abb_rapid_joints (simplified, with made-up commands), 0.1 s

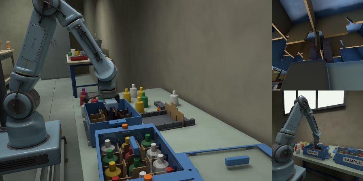R joints 12 18 -6 133 -5 33 -29, 400 -100 60, 1 0 -100, 0 -100 0, 12. Torso joints 451. Base. Camera 253 -996 401, 27 93 -25, 95 -29 -4
MoveAbsJ [11.6,18.0,-5.8,132.9,-4.6,33.4,-29.0], v10, fine, tool0;
g_MoveTo 12.0;
Set_torso [450.7];
Set_base [0.0,0.0,0.0];

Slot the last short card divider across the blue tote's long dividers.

MoveAbsJ [11.4,17.3,-5.9,132.7,-5.0,34.3,-29.0], v30, fine, tool0;
g_MoveTo 17.4;
